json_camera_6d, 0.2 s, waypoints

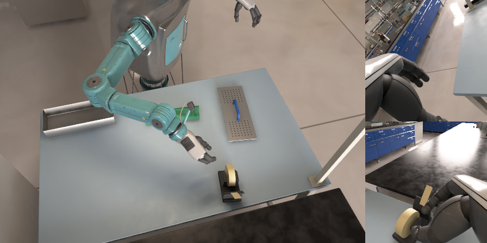R 98 109 1060, 60 27 76, 33 78 -54, 15, tips 15 25 124, 15 68 125, 6 44 74. L 289 -458 1406, 12 64 76, -81 -38 45, 72, tips 15 -3 124, 22 -90 126, 4 -91 126. Base. Camera 1935, -1 -57 -82
{"right": {"position": [0.098, 0.109, 1.060], "rotation": [0.731, -0.570, -0.376, 0.330, 0.777, -0.536], "gripper": 0.015, "thumb": [0.015, 0.025, 0.124], "index": [0.015, 0.068, 0.125], "middle": [0.006, 0.044, 0.074]}, "left": {"position": [0.289, -0.458, 1.406], "rotation": [-0.572, 0.672, -0.471, -0.811, -0.377, 0.447], "gripper": 0.072, "thumb": [0.015, -0.003, 0.124], "index": [0.022, -0.090, 0.126], "middle": [0.004, -0.091, 0.126]}, "base": [0.000, 0.000, 0.000]}

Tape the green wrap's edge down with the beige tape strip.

{"right": {"position": [0.097, 0.109, 1.059], "rotation": [0.730, -0.571, -0.377, 0.330, 0.776, -0.537], "gripper": 0.015, "thumb": [0.015, 0.025, 0.124], "index": [0.015, 0.068, 0.125], "middle": [0.006, 0.044, 0.075]}, "left": {"position": [0.289, -0.459, 1.406], "rotation": [-0.572, 0.673, -0.469, -0.811, -0.377, 0.447], "gripper": 0.073, "thumb": [0.015, -0.003, 0.124], "index": [0.022, -0.090, 0.126], "middle": [0.004, -0.091, 0.126]}, "base": [0.002, -0.002, 0.047]}
